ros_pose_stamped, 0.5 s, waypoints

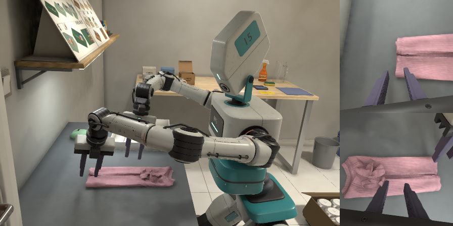R 473 27 86, 14 25 -96, 98 -17 10, 40. L 632 116 61, 22 -30 -93, -97 -20 -17, 40. Base. Camera 451 1064 632, -10 -94 -33, -99 9 5
right_pose: {position: {x: 0.4730, y: 0.0268, z: 0.0864}, orientation: {x: -0.753, y: -0.641, z: -0.138, w: 0.050}}
right_gripper: {position: 0.0398}
left_pose: {position: {x: 0.6320, y: 0.1161, z: 0.0612}, orientation: {x: 0.751, y: -0.633, z: 0.185, w: 0.045}}
left_gripper: {position: 0.0396}
base: {forward: 0.0000, left: 0.0000, turn_left: 0.000}

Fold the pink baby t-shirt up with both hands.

right_pose: {position: {x: 0.6307, y: 0.0026, z: 0.0556}, orientation: {x: -0.899, y: -0.395, z: -0.144, w: 0.121}}
left_pose: {position: {x: 0.6397, y: 0.1177, z: 0.0506}, orientation: {x: 0.900, y: -0.392, z: 0.146, w: 0.120}}
base: {forward: -0.0001, left: 0.0000, turn_left: 0.000}
